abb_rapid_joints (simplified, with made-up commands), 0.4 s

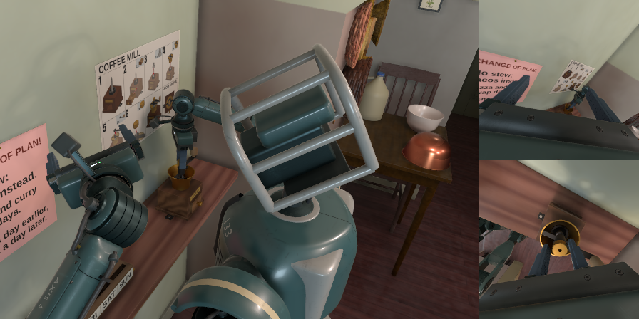R joints 65 64 -52 93 80 -106 -15, 463 -401 182, 0 0 -100, 63 -78 0, 36. L joints 80 57 -21 140 77 -68 -118, 356 124 538, 74 -67 -7, -62 -73 29, 110. Torso joints 448. Base. Camera -56 584 901, 27 -81 -53, -92 -37 10
T_ROB_R: MoveAbsJ [65.2,64.2,-51.9,93.3,80.0,-105.7,-14.7], v10, fine, tool0;
T_ROB_R: g_MoveTo 35.9;
T_ROB_L: MoveAbsJ [80.4,57.3,-20.9,140.3,76.9,-67.8,-118.0], v10, fine, tool0;
T_ROB_L: g_MoveTo 110.0;
Set_torso [447.7];
Set_base [0.0,0.0,0.0];

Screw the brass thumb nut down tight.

T_ROB_R: MoveAbsJ [67.4,65.0,-55.2,93.5,80.9,-104.2,-64.5], v40, fine, tool0;
T_ROB_L: MoveAbsJ [80.3,57.3,-20.9,140.4,76.9,-67.7,-118.0], v10, fine, tool0;
Set_base [0.0,-0.2,0.0];
